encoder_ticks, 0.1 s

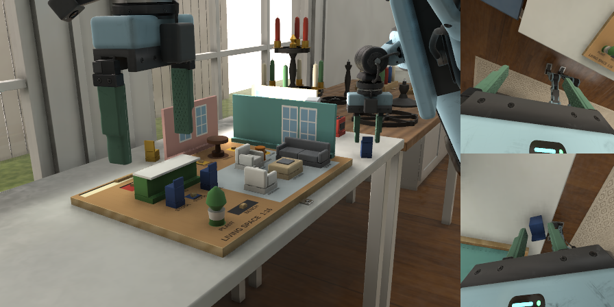R joints 112 104 -107 130 -103 74 102, 280 -474 53, -1 0 -100, -97 -25 1, 42. L joints 8 113 29 122 113 -86 40, 385 376 269, 0 1 -100, 0 -100 -1, 110. Torso joints 408. Base. Camera 119 770 393, 40 -87 -30, -91 -41 -3
3325,3235,835,3524,882,2889,3212,42,2139,3331,2381,3435,3330,1064,2508,110,408,0,0,2048

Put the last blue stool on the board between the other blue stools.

3303,3219,811,3510,857,2848,3221,42,2139,3330,2380,3435,3330,1064,2508,110,408,0,0,2048
